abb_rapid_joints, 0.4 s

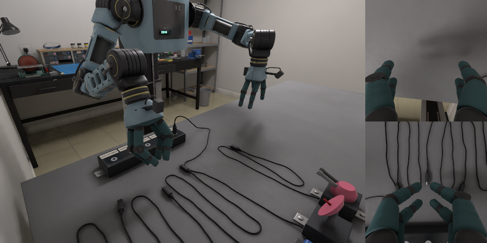R joints -4 29 19 112 30 -89 94, 462 -434 78, 43 -7 -90, -16 -99 0, 13, tips 19 -15 131, 19 14 131, -19 15 131, -19 -15 131. L joints 68 21 -77 84 -111 92 -30, 497 60 97, 0 0 -100, 0 -100 0, 112, tips 19 66 131, 19 -66 131, -19 -66 131, -19 66 131. Torso joints 743. Base. Camera 742 -681 349, -57 70 -43, 77 63 1
T_ROB_R: MoveAbsJ [-3.9,28.7,19.1,112.1,29.7,-88.7,93.6], vmax, fine, tool0;
T_ROB_R: g_MoveTo 13.3;
T_ROB_R: Set_thumb [18.6,-15.1,130.8];
T_ROB_R: Set_index [18.6,14.4,131.0];
T_ROB_R: Set_middle [-18.6,14.6,131.2];
T_ROB_R: Set_ring [-18.6,-14.9,131.3];
T_ROB_L: MoveAbsJ [68.2,21.4,-77.4,83.7,-110.7,91.8,-30.3], vmax, fine, tool0;
T_ROB_L: g_MoveTo 111.7;
T_ROB_L: Set_thumb [18.6,66.1,131.0];
T_ROB_L: Set_index [18.6,-66.1,131.0];
T_ROB_L: Set_middle [-18.6,-66.1,131.0];
T_ROB_L: Set_ring [-18.6,66.1,131.0];
Set_torso [742.9];
Set_base [0.0,0.0,0.0];

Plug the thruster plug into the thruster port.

T_ROB_R: MoveAbsJ [2.0,30.2,15.3,105.0,28.9,-92.2,94.9], vmax, fine, tool0;
T_ROB_R: g_MoveTo 14.1;
T_ROB_R: Set_thumb [18.6,-15.3,130.9];
T_ROB_R: Set_index [18.6,14.7,131.0];
T_ROB_R: Set_middle [-18.6,15.1,130.7];
T_ROB_R: Set_ring [-18.6,-14.5,130.9];
T_ROB_L: MoveAbsJ [68.2,21.4,-77.4,83.8,-110.6,91.9,-30.2], vmax, fine, tool0;
Set_base [-0.1,-0.1,0.0];
